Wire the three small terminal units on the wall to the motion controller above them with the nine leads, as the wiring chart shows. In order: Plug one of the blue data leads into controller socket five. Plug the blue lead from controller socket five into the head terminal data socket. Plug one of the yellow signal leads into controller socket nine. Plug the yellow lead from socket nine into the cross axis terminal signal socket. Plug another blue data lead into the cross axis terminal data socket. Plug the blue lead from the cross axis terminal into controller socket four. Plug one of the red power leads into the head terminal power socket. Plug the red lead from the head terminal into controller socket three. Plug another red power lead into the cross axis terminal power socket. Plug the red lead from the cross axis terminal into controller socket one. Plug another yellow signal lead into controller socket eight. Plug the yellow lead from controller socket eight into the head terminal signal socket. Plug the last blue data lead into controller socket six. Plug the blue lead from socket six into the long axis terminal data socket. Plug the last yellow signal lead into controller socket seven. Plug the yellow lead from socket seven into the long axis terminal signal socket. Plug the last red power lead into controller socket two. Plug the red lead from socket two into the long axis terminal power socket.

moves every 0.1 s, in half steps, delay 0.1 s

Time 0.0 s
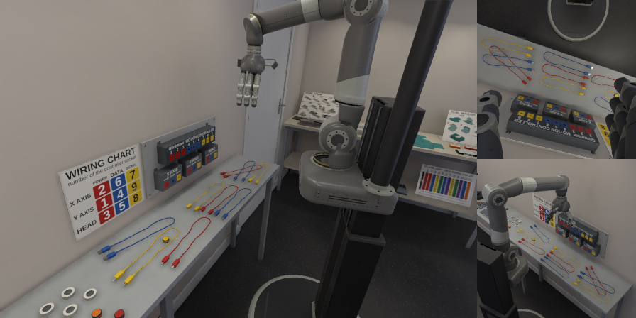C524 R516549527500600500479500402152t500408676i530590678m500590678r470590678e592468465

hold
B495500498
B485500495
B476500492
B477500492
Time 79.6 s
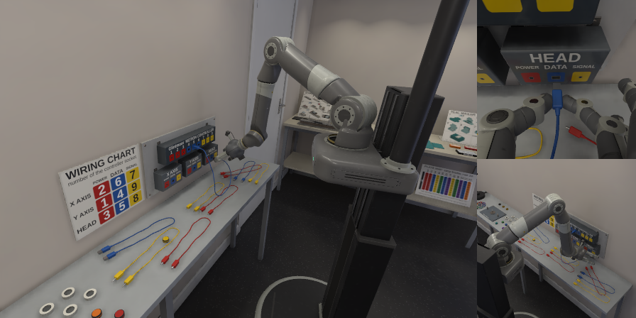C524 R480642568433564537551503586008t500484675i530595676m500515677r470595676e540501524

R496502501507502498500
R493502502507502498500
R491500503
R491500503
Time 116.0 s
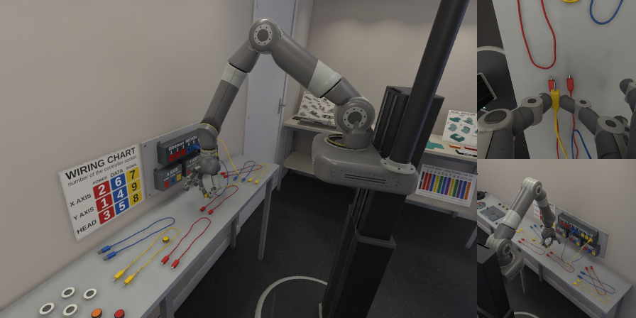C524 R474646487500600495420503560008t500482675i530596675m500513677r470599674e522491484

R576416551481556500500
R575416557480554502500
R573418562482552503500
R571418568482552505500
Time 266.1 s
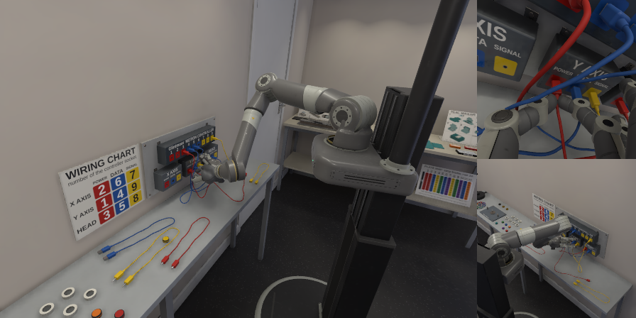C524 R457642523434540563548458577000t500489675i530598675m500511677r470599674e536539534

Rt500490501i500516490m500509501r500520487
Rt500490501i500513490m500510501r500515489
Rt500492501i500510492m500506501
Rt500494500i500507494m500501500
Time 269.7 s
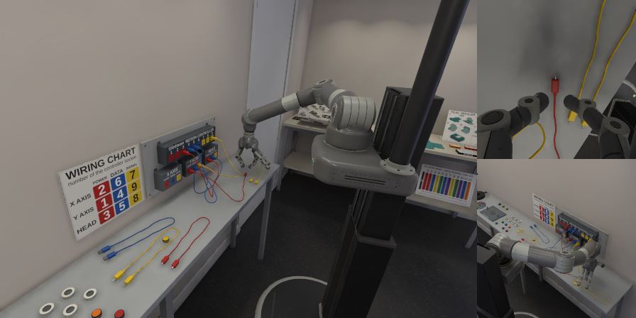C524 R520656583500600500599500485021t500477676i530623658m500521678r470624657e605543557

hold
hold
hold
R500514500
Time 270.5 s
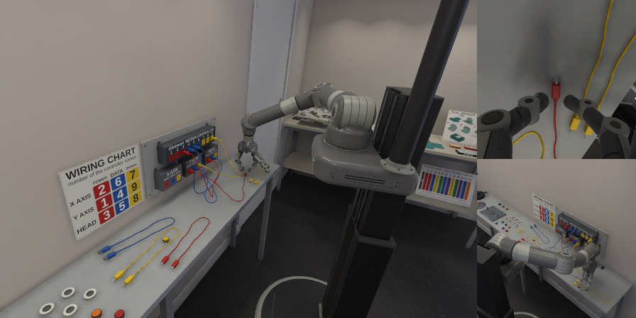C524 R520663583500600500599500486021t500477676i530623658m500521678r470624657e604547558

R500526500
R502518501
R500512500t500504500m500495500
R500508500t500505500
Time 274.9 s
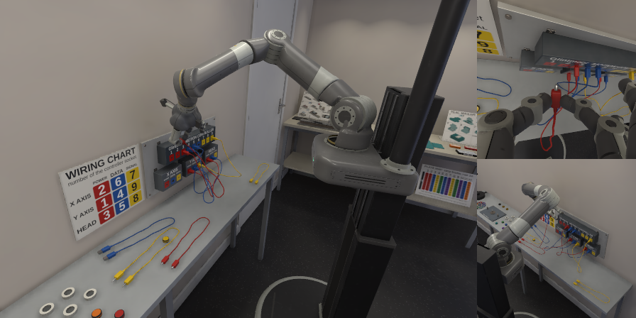C524 R447586486478584550545463581010t500481676i530595676m500515678r470594676e534498514

R433512519501494503500e472542495
R442514526e479538502
R450514526e481534500
R464512522e491524503
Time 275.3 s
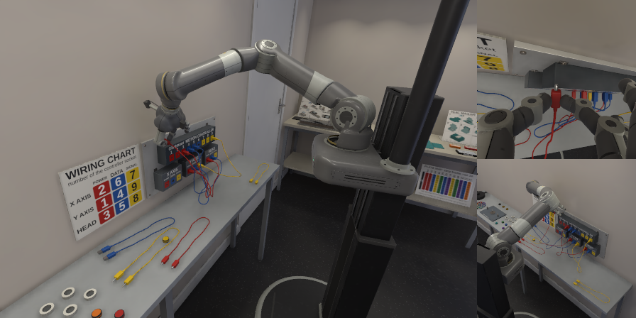C524 R432588489476583550542462582010t500481676i530595676m500515678r470594676e526507512

R476508516e493516502
R489504509
hold
R501500503501500503500
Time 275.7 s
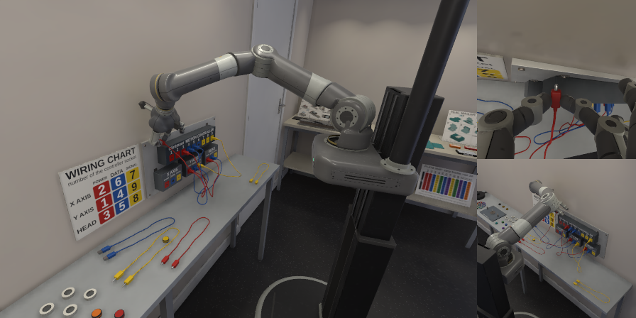C524 R427590492476583550542463582010t500481676i530595676m500515678r470594676e524511511

hold
hold
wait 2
R499504502
R500510506
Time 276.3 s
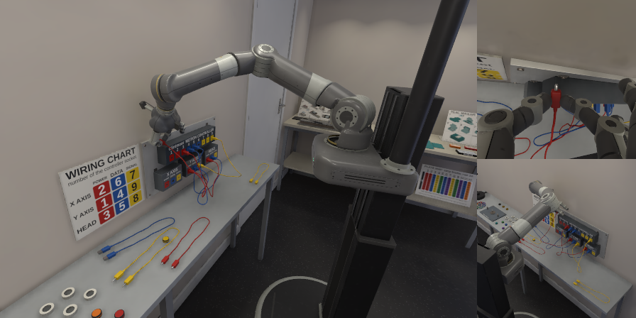C524 R428590492475582551543463582010t500481676i530595676m500515678r470594676e524511512

R500512506500502500500t500506498m500490496
R500510506m500491497
R499508504
R499508504
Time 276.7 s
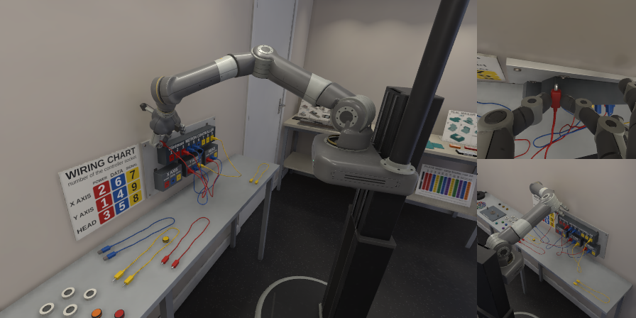C524 R428592493475582551544463582010t500481676i530595676m500515678r470594676e524512512

R499508504
R497506503
R496506505
R496506505
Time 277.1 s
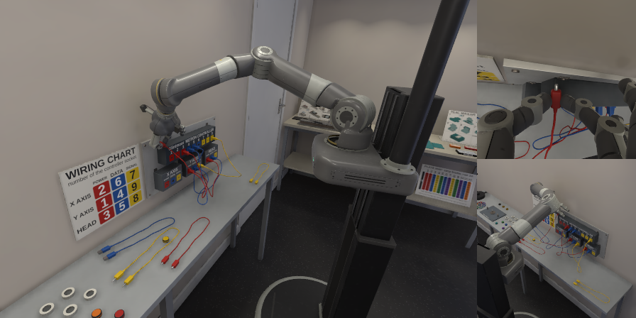C524 R427593494475582551544463582010t500481676i530595676m500515678r470594676e524512512

R498508506503498505500
R499506502507494513500
R504504501512490523500e516498522
R506506502516486530500
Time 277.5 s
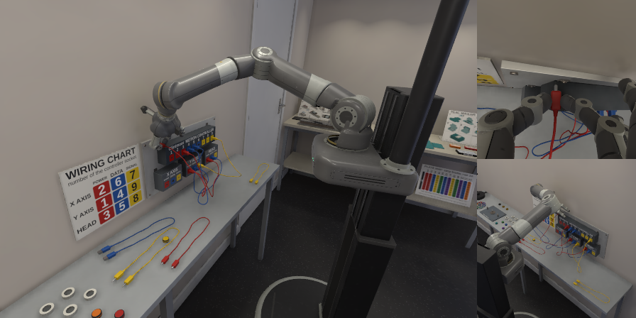C524 R426595495471580552544463582010t500481675i530595676m500515678r470594676e525513513

R505510504516484534500
R505510504518484537500e516502522
R506510502520484538500e511512520
R503510503520484536500e505518516
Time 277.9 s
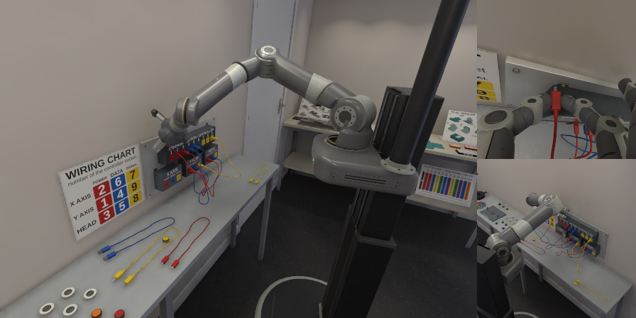C524 R427595495450565557544463582010t500481675i530595676m500515678r470594676e529512518

R503512503518482535500e502524515
R503512503516484534500e500530515
R503508503510490522500
hold
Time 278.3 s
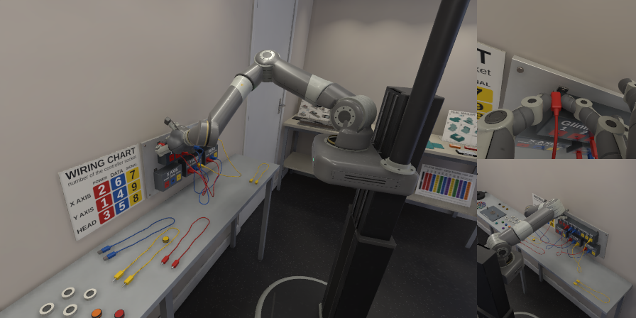C524 R427596495426537556543463582010t500481675i530595676m500515678r470594676e529517522

hold
R509496497t500508497i500503499m500486494r500503499
R522488490t500517493i500506497m500473487r500507497
R543482484497502501500t500527486m500459475
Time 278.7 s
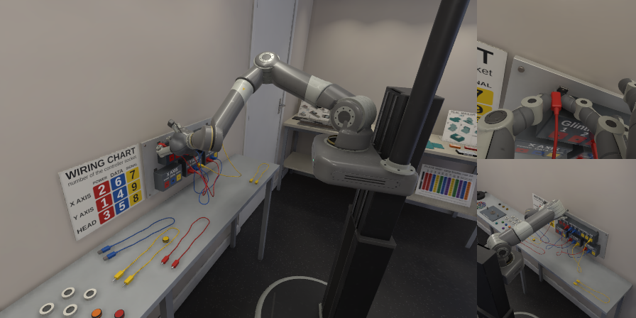C524 R428596495424534555543463582010t500481675i530595676m500515678r470595676e530517522

R562484477492502504500t500530484i500501499m500456472r500502500e515484511
R579500474482504505500i500497501r500497501e521496521
R588522479472508508500i500496502m500456472r500495502e521512527
R565548501463508511500t500529485i500497502r500496502e527534540
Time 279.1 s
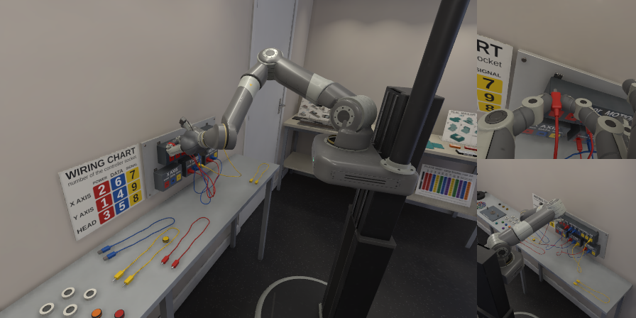C524 R439594491423535554544468584008t500483675i530599674m500514678r470600674e533514525

R528568525460508513500r500498501e534552552
R493568536470506509500e525554541
R471554533482502505500e511540520
R468536522e505524512
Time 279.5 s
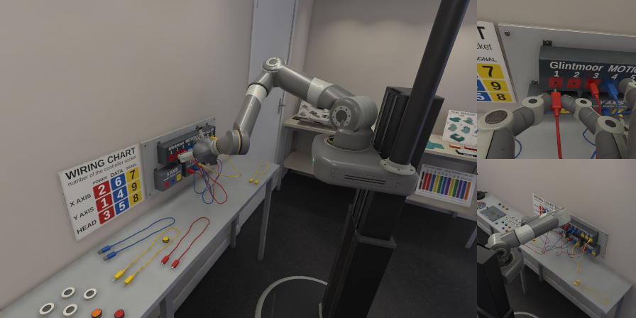C524 R449607493423543548551497586008t500483675i530596676m500514678r470595676e539523534

R477520514e497514501
R489508509
hold
hold
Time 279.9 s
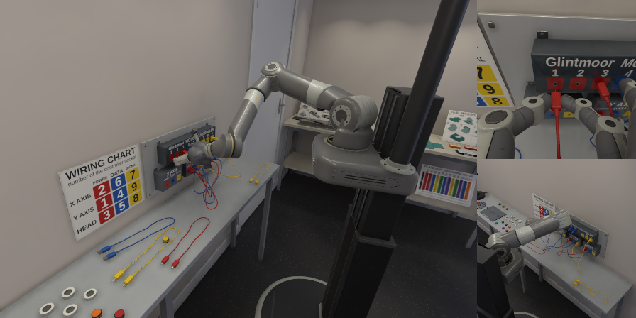C524 R443612497423544546552500586008t500483675i530596676m500514678r470595676e539527535

hold
hold
hold
hold
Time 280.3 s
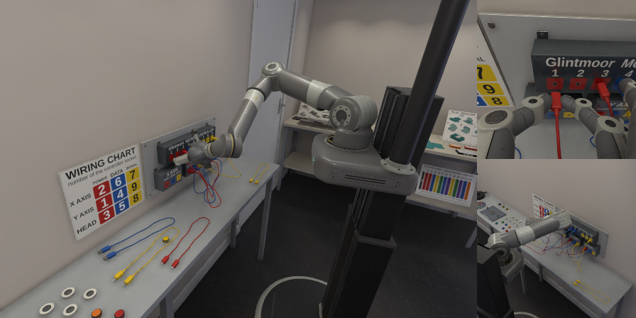C524 R444612497423544546551500586008t500483675i530596676m500514678r470595676e539527535

hold
hold
hold
hold
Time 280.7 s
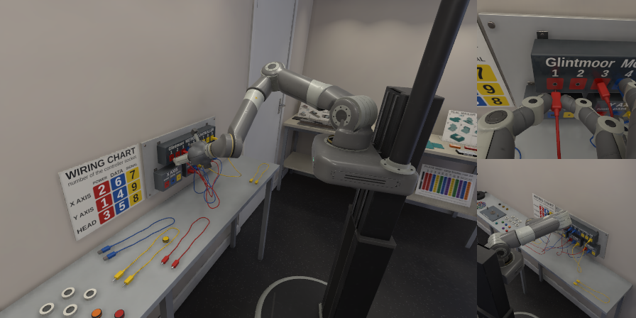C524 R444612497423544546551500586008t500483675i530596676m500514678r470595676e539527535

hold
hold
hold
hold
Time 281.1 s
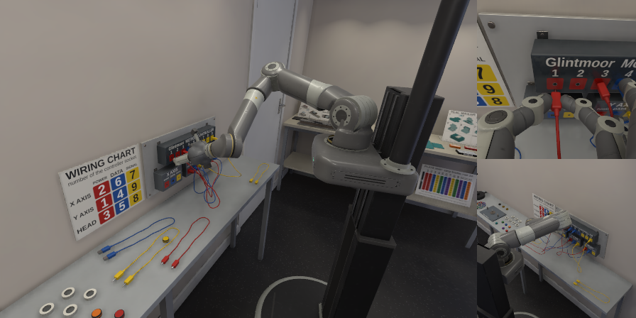C524 R444612497423544546551500586008t500483675i530596676m500514678r470595676e539527535

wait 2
R498500499
R493502502499502497500
R491502503497504497500
R490500505497502497500
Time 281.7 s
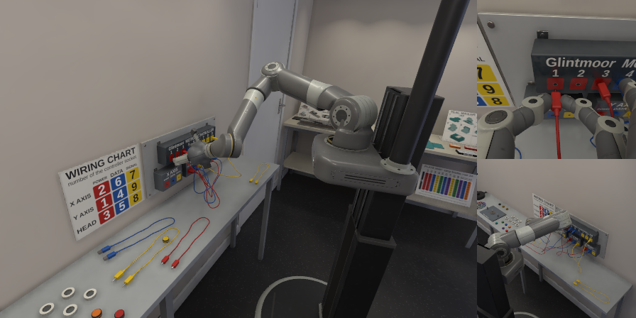C524 R443613497423544546552500585008t500483675i530596676m500514678r470595676e539527535

R490500505497502497500
R490500505
R491500503501500498500
R490500505
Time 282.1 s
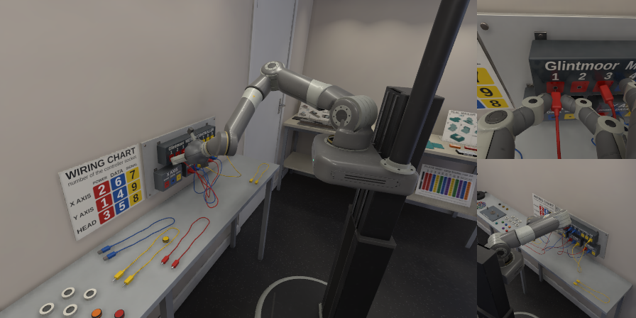C524 R441613498425547547553501585008t500483675i530596676m500514678r470595676e539526534

R487500507
R486502506
R485500508
R482500509
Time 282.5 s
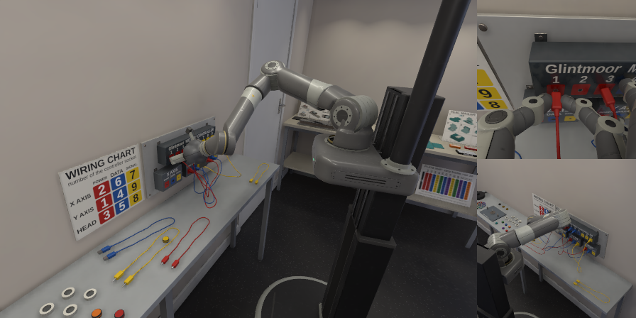C524 R440613499425547547554500584008t500483675i530596676m500514677r470595676e538526534

R479500512
R477502514
R475502513
R497502501500500500500
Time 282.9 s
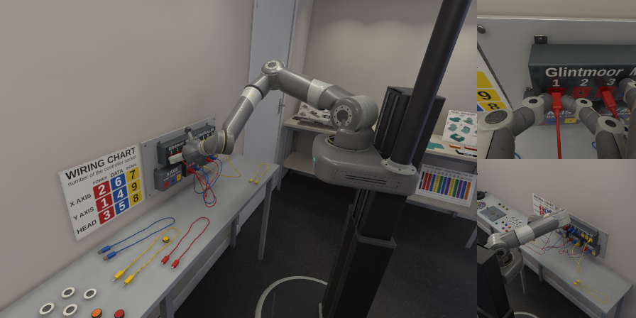C524 R438613499426548547553500585008t500484674i530596676m500515678r470595676e538525533

hold
hold
hold
hold
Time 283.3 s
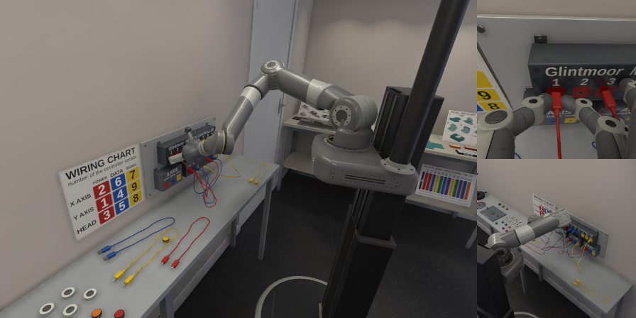C524 R439613499426548547554500584008t500484674i530596676m500514678r470595676e538525533

hold
hold
hold
hold
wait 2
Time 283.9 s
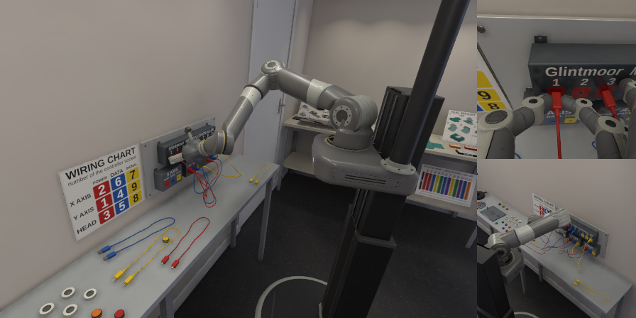C524 R439613499426548547554500584008t500484674i530596676m500514678r470595676e538525533

R497500501
Rt500528486i500499500m500456472
Rt500521490i500507497m500466481r500507497
Rt500507498i500519489m500486494r500520489
Rt500497501i500519489m500502500
Rt500495501i500516489m500504500r500519487
R497502503t500495501i500515489m500504500r500513490
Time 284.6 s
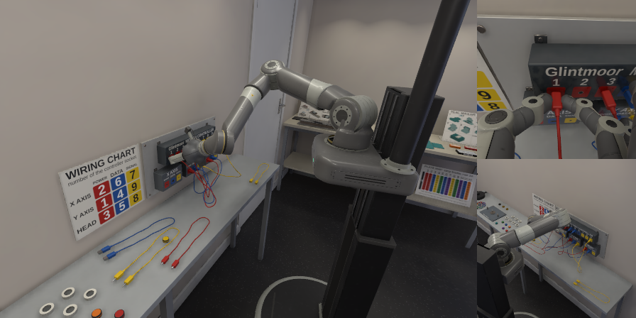C524 R439613499426548547554500584010t500483675i530610668m500516678r470611668e538525533

R499500502t500495502r500511491
R509490497t500495502r500509492
R524480489t500494502r500506494
R549476476497500497500t500498501r500506494
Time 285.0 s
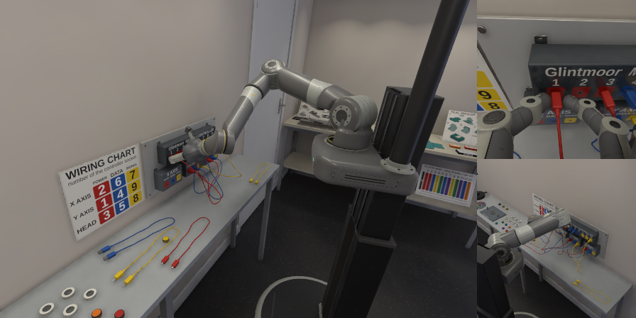C524 R439612499425547547553500585016t500480675i530623658m500520678r470622659e539524534

R570474465496502492500t500499500e516472503
R585480457495502488500r500506494e515470500
R591486455492498485500m500501500r500506494e522462503
R596490467490486484500r500505494e555462525
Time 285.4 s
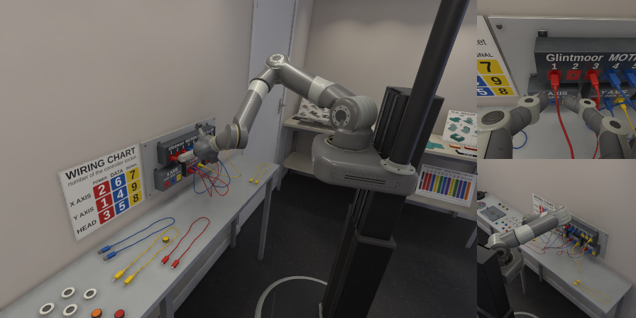C524 R453607492428552545553501585020t500477676i530624657m500520678r470625657e543518534

R593492483488474484500e595464546
R570494505485468481500r500500499e624464551
R541498517486466477500r500501499e629462542
R528500519487464475500e621460527
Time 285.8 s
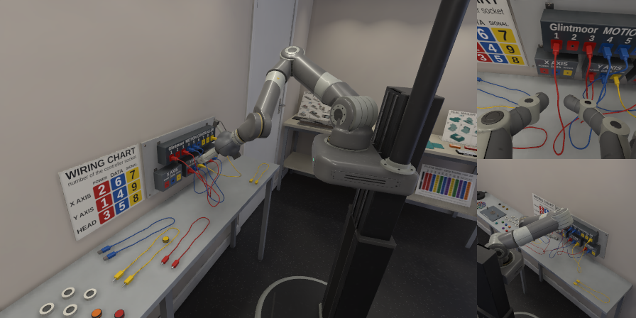C524 R471605486429563530541502591021t500477676i530624657m500521678r470626656e561509542

R529500520489462482500r500503497
R535498523490458493500r500502498
R537500528490454499500
R533502527492462500500
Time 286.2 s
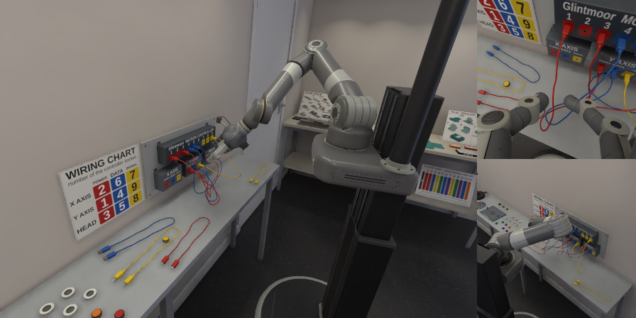C524 R479606490434575506516506599021t500477676i530625657m500521678r470624658e587502547

R527502527497472497500e549454476
R523504526497476495500e524442463
R525504527497478495500e498422447
R525504529497478495500
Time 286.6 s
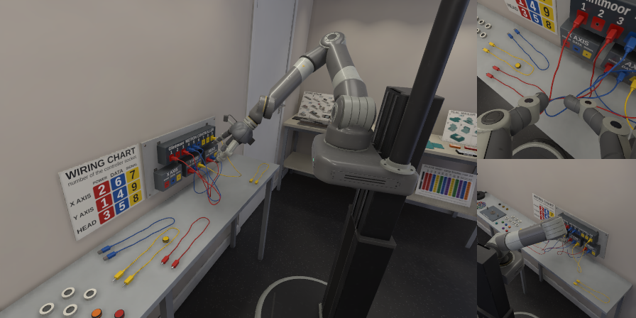C524 R486606495436576486490509599021t500477676i530625657m500521678r470623658e600493542

R528504532498478493500
R532502546503482490500e442410404
R537504556505482489500e448434419
R543506557504482487500e456458440
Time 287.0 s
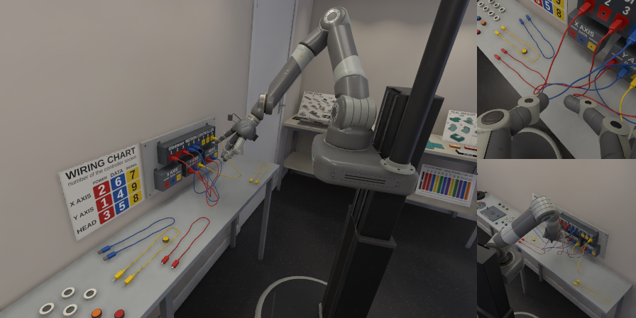C524 R493607504444579475473511596021t500477676i530625657m500521678r470623658e592474525

R552510575507484483500e467474458
R563514595512484481500
R570516604514484481500
R572516604514484481500
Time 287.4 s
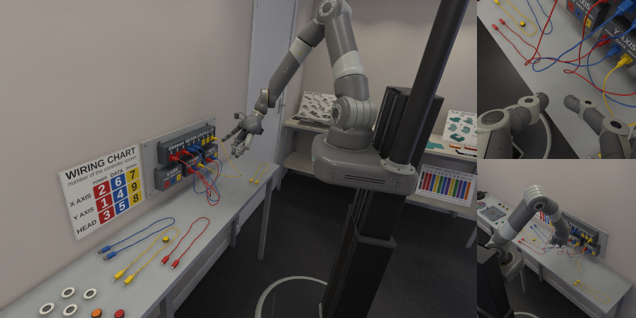C524 R506609520456586473461509592021t500477676i530625657m500521678r470623658e585467516

R568522603517482480500
R567534601519476479500
R561552588521464479500
R554568575524454478500
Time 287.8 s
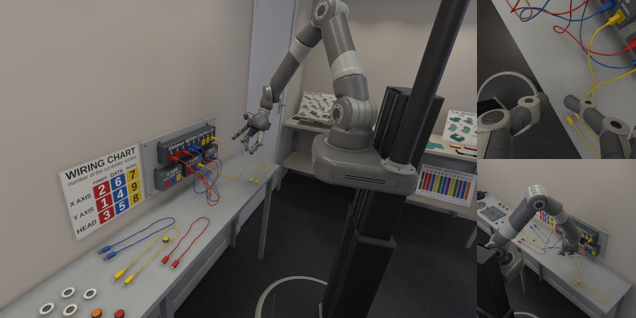C524 R522614543472593478449505586021t500477676i530625657m500521678r470623658e582469518

R542578559526448479500
R532584539524444482500
R523590528525446487500
R518594524524452489500
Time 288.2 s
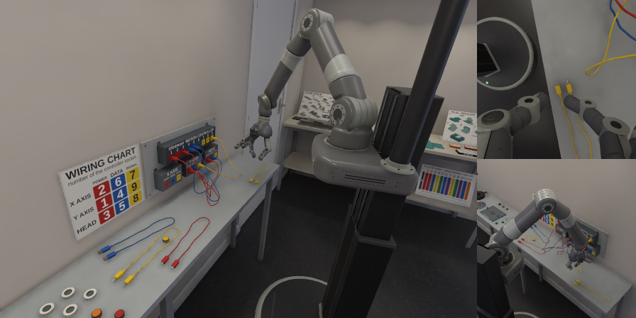C524 R532628556490599486424502565021t500477676i530625657m500521678r470623658e572478525

R507590519519464493500
R496582511511480497500
R494562506507492498500
R493540502
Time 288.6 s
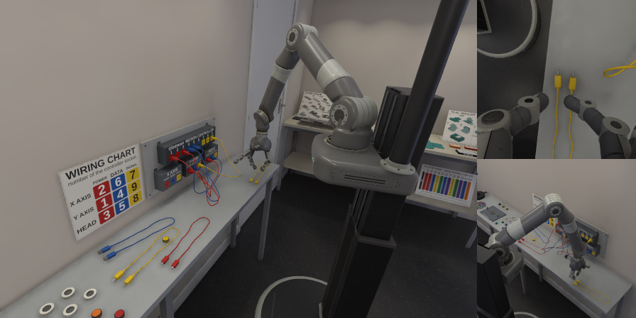C524 R535650562500600498407501537021t500477676i530625657m500521678r470623658e562490531

R492522500
R496508499
hold
hold
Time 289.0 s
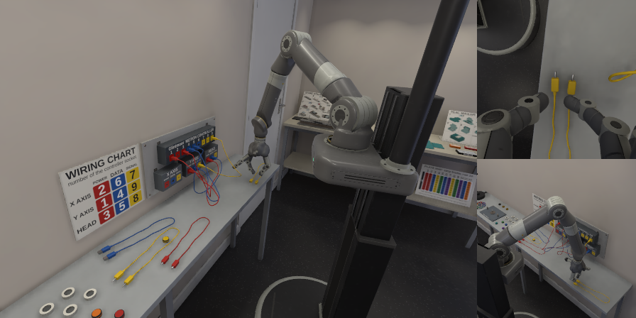C524 R534655562501600500407501536021t500477676i530625657m500521678r470623658e558495532

hold
hold
R503518499500498500500t500502499m500498499r500501499
R505534497t500505498i500497502m500493498r500499500
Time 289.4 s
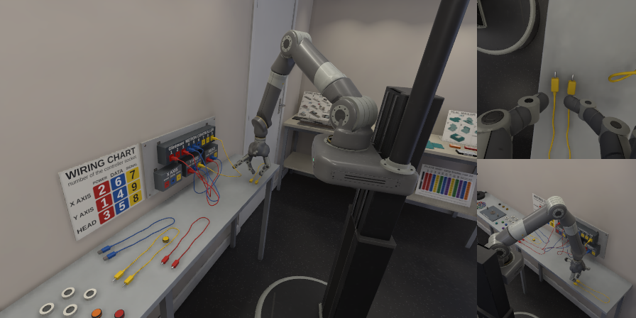C524 R534656562500600500407500536021t500477676i530625657m500521678r470623658e558495532

R505544497499498502500t500502499i500499500m500497499r500501499
R503544499499498502500t500504499i500497502m500495499r500501499
R503536499t500499501i500503498m500503501
R502526501r500505496
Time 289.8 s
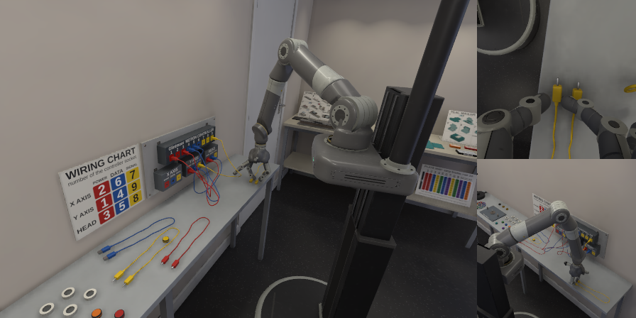C524 R535665562500600499406500535013t500480675i530622659m500516677r470620661e556502536

R503520499
R501514498t500503501m500497501
R500508500t500505500
hold
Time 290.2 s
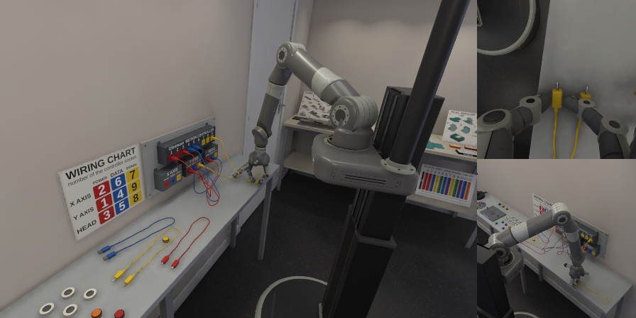C524 R536668562500600500406500535015t500480676i530625657m500518678r470624657e555506537

R497508501t500501500m500499500
Rt500504499i500499501m500494498r500498502
Rt500507498i500495504m500489496r500494505
Rt500509497i500491508m500487495r500493506
Rr500492506
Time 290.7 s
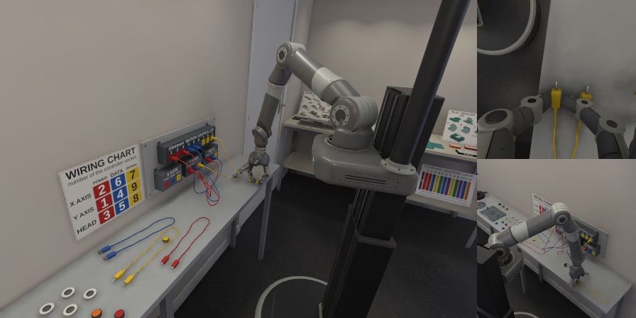C524 R536668561500600499406501535011t500481676i530624658m500515678r470623658e555506537

R497506501i500492506r500492506
R497496501i500492506r500492506
R497484501i500492506r500492505
R499464502i500492505r500492505
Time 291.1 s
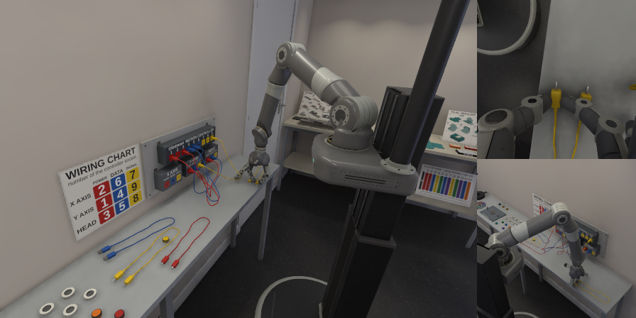C524 R535668562500600500406500535010t500482676i530613666m500515678r470613666e555505537

R501444504499504502500i500495504r500492505
R500428515497514501500i500498501r500492505
R499416525495524503500i500497502r500492505
R496402534492532504500
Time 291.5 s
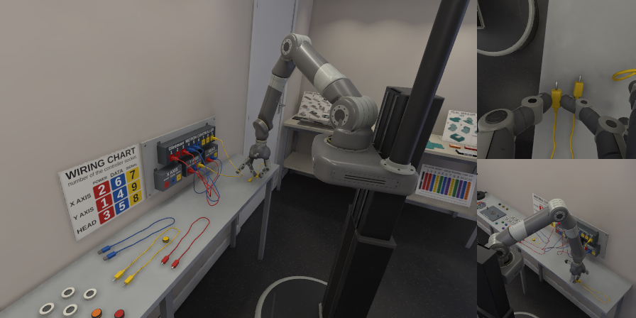C524 R535657563499600499408499539010t500482676i530607671m500515678r470604672e560496534

R498390541491540503500
R498384546490544505500
R498382546489544507500
R497380543491544508500
